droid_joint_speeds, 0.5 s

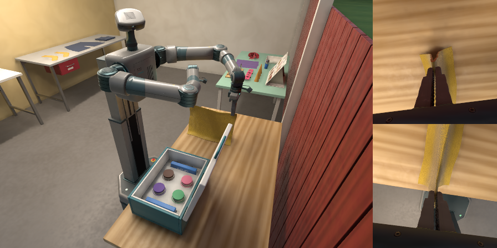R joints 82 -12 -92 105 -98 92 -67, 360 197 223, 1 0 -100, 8 -100 0, 4. L joints 91 37 -99 93 -90 82 -120, 653 218 224, 1 0 -100, 7 -100 0, 4. Torso joints 817. Base. Camera 929 -965 974, -38 72 -58, 89 46 -1

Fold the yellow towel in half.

[0.06, -0.03, 0.08, -0.03, 0.07, 0.04, 0.00, 0.98, 0.06, 0.03, 0.04, 0.01, 0.05, 0.07, -0.02, 0.99, 0.000, 0.000, 0.000, 0.000]
